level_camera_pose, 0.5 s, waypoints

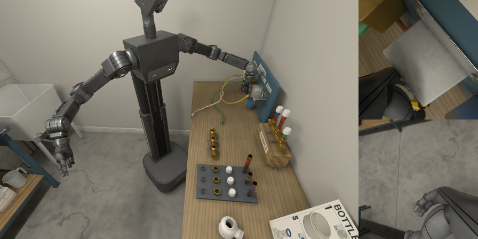R -513 607 380, 52 32 -79, -48 88 4, 33, tips 13 16 104, 20 62 105, 6 62 105, -8 34 56, -18 33 50. L 497 721 1066, -2 63 -78, 0 -78 -63, 20, tips 5 -24 102, 19 -53 104, 6 -59 105, -9 -36 47, -19 -35 43. Base. Camera 1723, -3 66 75, 100 5 0
R372652345552532421452588504033t500500500i500500500m500500500r500500500l500500500 L624680517498563422500422437020t500500500i500500500m500500500r500500500l500500500 B500500500

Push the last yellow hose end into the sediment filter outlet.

Rt500499500i500501500r499500501 L622682514510562422501422438000t508475492i499511497m499515495r500502505l501502503
